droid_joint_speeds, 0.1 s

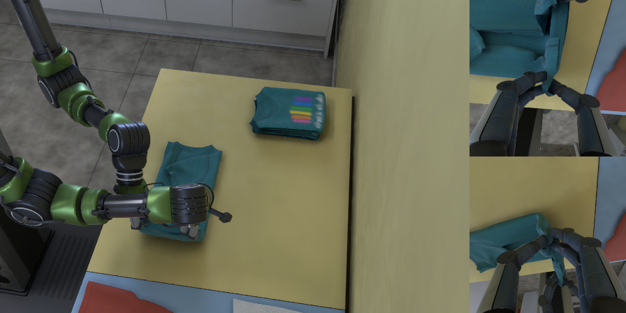R joints -2 20 85 43 -99 114, 564 -127 856, -15 5 -99, -18 -98 -2, 0, tips 0 -7 143, 12 11 145, -12 8 145. L joints -40 9 99 25 -79 129, 441 -126 857, 12 3 -99, 0 -100 -3, 0, tips 0 6 142, 12 -7 145, -12 -8 144. Torso joints 627. Base. Camera 777 -811 1994, -10 63 -77, 99 16 0

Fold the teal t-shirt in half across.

[-0.17, 0.05, 0.18, -0.12, -0.08, 0.27, 1.00, 0.000, 0.000, 0.000, 0.000, 0.000, 0.000, 0.000, 0.000, 0.000, 0.13, -0.09, 0.35, 0.07, -0.25, 0.00, 1.00, 0.000, 0.000, 0.000, 0.000, 0.000, 0.000, 0.000, 0.000, 0.000, 0.000, 0.000, 0.000, 0.00]
